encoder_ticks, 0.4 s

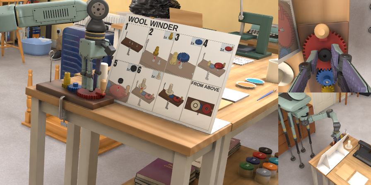R joints -48 105 79 91 75 100 52, 754 3 66, 0 0 -100, -99 14 0, 25. Torso joints 582. Base. Camera -335 -820 467, 82 48 -29, 53 -84 10
1504,3238,2947,3085,2901,3189,2641,25,582,0,0,2048

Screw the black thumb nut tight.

1505,3234,2946,3083,2903,3192,3227,0,582,0,0,2048
